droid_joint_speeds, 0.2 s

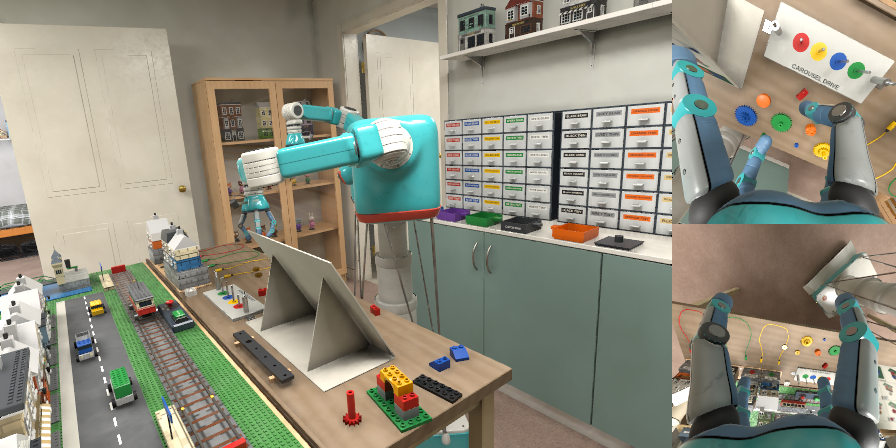R joints 75 101 -55 122 113 -96 -48, 333 -397 1152, 0 1 -100, 0 100 1, 126, tips 0 -73 123, 72 0 123, 0 72 123, -72 0 123. L joints 80 28 -74 91 -97 97 91, 431 81 971, -4 15 -99, 97 22 0, 47, tips 0 31 123, 96 0 109, 0 -29 123, -93 0 111. Torso joints 502. Base. Camera 171 1348 1269, 1 -98 -22, -100 0 -8

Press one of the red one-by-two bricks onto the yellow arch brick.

[0.00, 0.00, 0.00, 0.00, 0.00, 0.00, 0.00, 0.00, 0.000, 0.000, 0.000, 0.000, 0.000, 0.000, 0.000, 0.000, 0.000, 0.000, 0.000, 0.000, -0.26, -0.54, -0.26, -0.84, -0.29, -0.32, 0.28, 0.63, 0.000, 0.000, 0.000, 0.000, 0.000, 0.000, 0.000, 0.000, 0.000, 0.008, 0.000, 0.006, 0.000, 0.000, 0.000, 0.00]
